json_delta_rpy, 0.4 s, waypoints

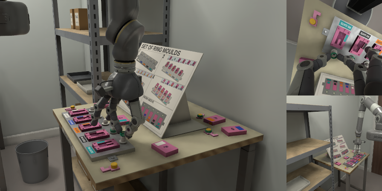R 380 -157 59, -2 6 -100, -34 94 6, 17, tips 0 -22 175, 30 100 173, 0 18 177, -30 100 173. Base. Camera 95 -827 376, 45 85 -28, 89 -46 0

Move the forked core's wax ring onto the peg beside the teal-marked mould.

{"arm": {"position": {"x": -0.9, "y": 0.7, "z": -7.8}, "grip": 0.05, "thumb": {"thumb_x": 0.0, "thumb_y": 3.3, "thumb_z": -1.0}, "index": {"index_x": 0.0, "index_y": -0.2, "index_z": 0.1}, "middle": {"middle_x": 0.0, "middle_y": -5.9, "middle_z": -2.0}, "ring": {"ring_x": 0.0, "ring_y": -0.2, "ring_z": -0.2}}, "base": {"forward": 0.2, "left": 0.0, "turn_left": 0.0}}
